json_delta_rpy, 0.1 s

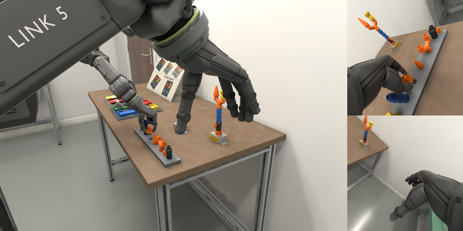R 360 -464 313, 0 0 -100, 100 0 0, 81, tips 13 -10 103, 18 89 104, 3 89 105, -11 90 102, -24 88 86. L 461 75 54, 0 0 -100, -86 50 -1, 12, tips 13 -21 104, 12 -54 106, 5 -37 54, -8 -34 50, -18 -33 44. Base. Camera 178 -706 439, 42 83 -37, 88 -47 -4

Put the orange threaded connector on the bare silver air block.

{"left": {"position": {"x": 14.5, "y": 3.2, "z": 14.6}, "rotation": {"roll": 0.2, "pitch": 0.0, "yaw": -1.0}, "grip": 0.00}}
